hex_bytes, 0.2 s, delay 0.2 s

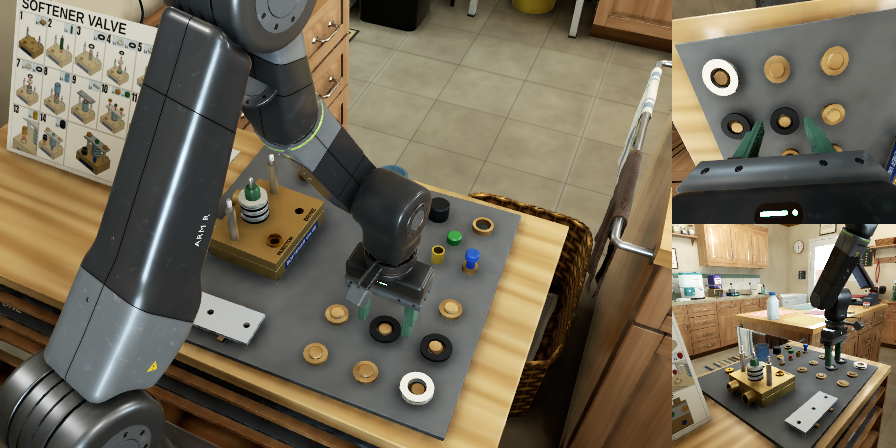R 68 798 603, 0 100 0, -90 0 44, 58. Base. Camera 1677, 0 71 71, 100 1 0

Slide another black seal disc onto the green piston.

7F780F847800800800794800800800
